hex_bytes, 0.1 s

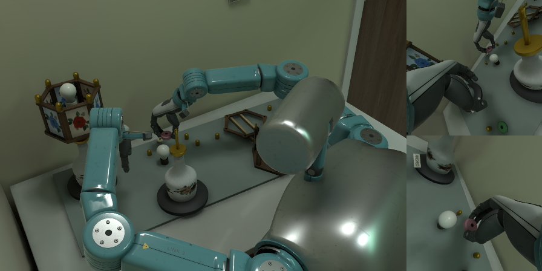R -155 840 1127, 0 100 0, -92 0 39, 30, tips 15 24 124, 24 68 125, 6 69 125. L -241 753 903, 0 100 0, 16 0 -99, 54, tips 15 -13 124, 23 -81 126, 6 -82 125. Base. Camera 927, -3 60 80, 100 5 0

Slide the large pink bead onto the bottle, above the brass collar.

89177B7348008017E5D798008008008008008008008008008008008008008008006FD800800800800800800800800800800800800
